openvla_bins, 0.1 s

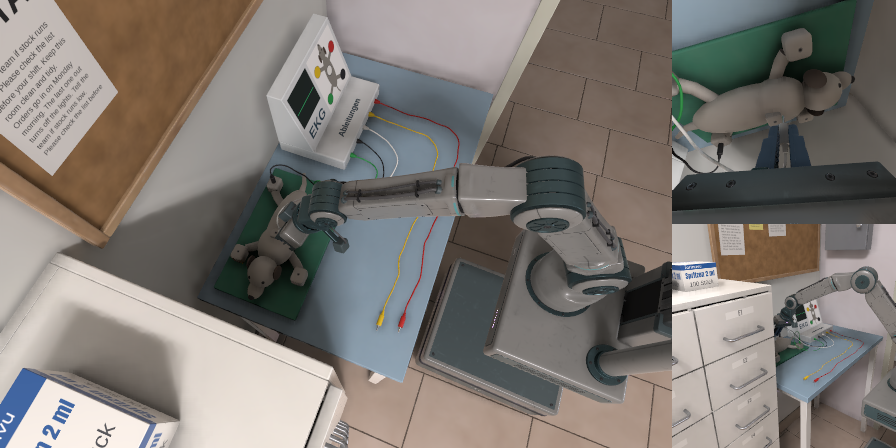R -117 21 947, -47 26 84, -47 74 -49, 11. Base. Camera 1022, -3 -39 -92

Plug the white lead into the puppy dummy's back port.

124 125 130 138 120 121 0 128 128 128
